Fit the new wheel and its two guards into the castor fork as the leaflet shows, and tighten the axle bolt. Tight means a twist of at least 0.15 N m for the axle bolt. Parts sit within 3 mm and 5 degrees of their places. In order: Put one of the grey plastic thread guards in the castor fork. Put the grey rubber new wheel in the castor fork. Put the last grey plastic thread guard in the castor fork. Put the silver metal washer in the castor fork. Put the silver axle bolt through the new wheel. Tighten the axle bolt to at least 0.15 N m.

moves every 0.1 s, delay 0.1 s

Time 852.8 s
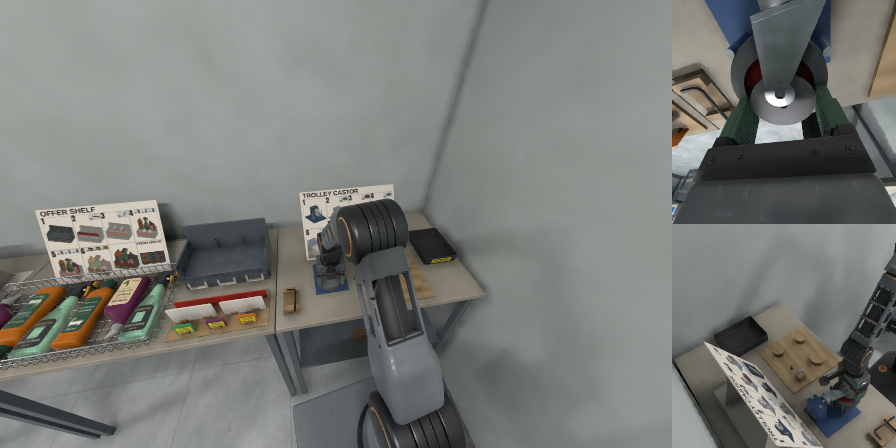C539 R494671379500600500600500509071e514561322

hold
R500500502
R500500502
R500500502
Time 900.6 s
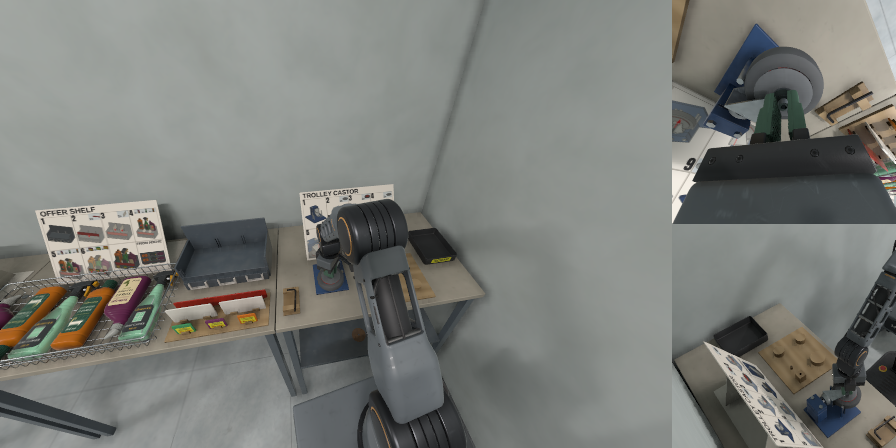C539 R493667384500600500451500413012e514562323

R500500500500515500500
hold
R500500500500500500500
hold
R500500500500500500509
hold
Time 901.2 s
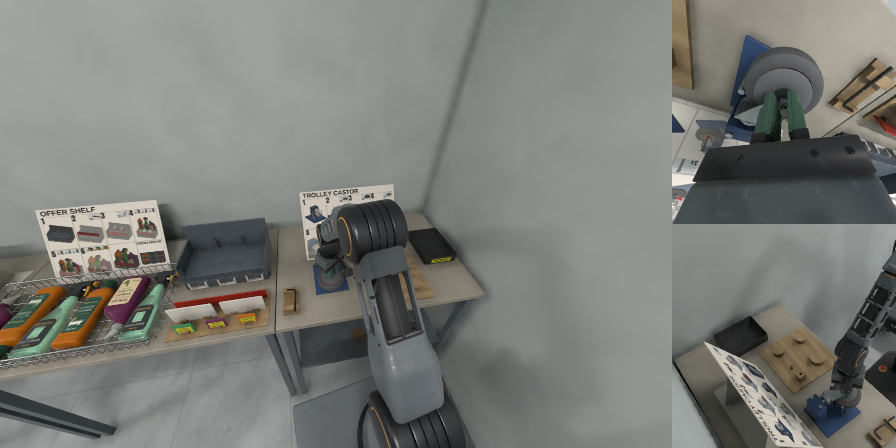C539 R493667384500600500434500425012e514562323

hold
hold
hold
hold
R500500500500487500500
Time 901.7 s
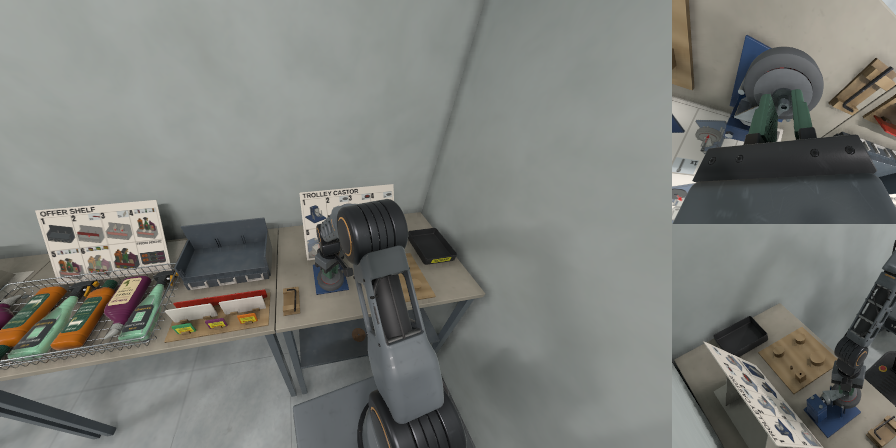C539 R493667384500600500434500425021e514562323

R500500500500463500500
R501500500500446500500
R501500500500440500500
R500500500500440500500
